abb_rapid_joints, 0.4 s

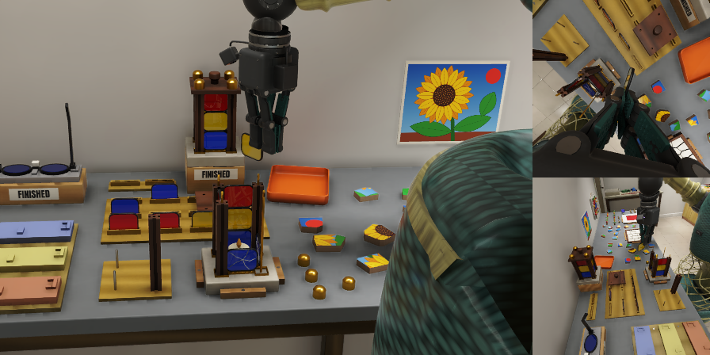R joints 125 10 73 98 125 78 45, 618 177 1008, -1 0 -100, 55 -83 -1, 3. Torso joints 481. Base. Camera -481 383 1426, 90 -17 -40, -17 -98 3
MoveAbsJ [125.5,10.4,73.4,98.1,124.6,77.9,45.2], vmax, fine, tool0;
g_MoveTo 2.6;
Set_torso [481.3];
Set_base [0.0,0.0,0.0];

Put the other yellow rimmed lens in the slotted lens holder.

MoveAbsJ [115.2,11.4,74.3,93.6,114.6,79.0,4.8], vmax, fine, tool0;
g_MoveTo 0.0;
